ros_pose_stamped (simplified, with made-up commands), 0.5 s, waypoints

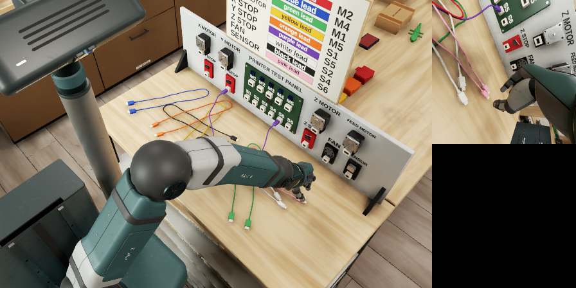R 202 587 61, 34 7 -94, -20 98 0, 13, tips 15 27 125, 15 67 125, 6 43 74. Base. Camera 420 3 1009, -43 44 -78, 72 69 -1
pose: {position: {x: 0.2016, y: 0.5873, z: 0.0606}, orientation: {x: -0.100, y: 0.979, z: 0.017, w: 0.176}}
gripper: {position: 0.0134}
thumb: {thumb_x: 0.0150, thumb_y: 0.0267, thumb_z: 0.1246}
index: {index_x: 0.0154, index_y: 0.0667, index_z: 0.1254}
middle: {middle_x: 0.0061, middle_y: 0.0434, middle_z: 0.0745}
base: {forward: 0.0000, left: 0.0000, turn_left: 0.000}

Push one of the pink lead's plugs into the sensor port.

pose: {position: {x: 0.1910, y: 0.5881, z: 0.0574}, orientation: {x: -0.106, y: 0.979, z: 0.019, w: 0.174}}
thumb: {thumb_x: 0.0152, thumb_y: 0.0267, thumb_z: 0.1245}
index: {index_x: 0.0153, index_y: 0.0670, index_z: 0.1254}
middle: {middle_x: 0.0060, middle_y: 0.0434, middle_z: 0.0745}
base: {forward: 0.0001, left: 0.0000, turn_left: 0.000}
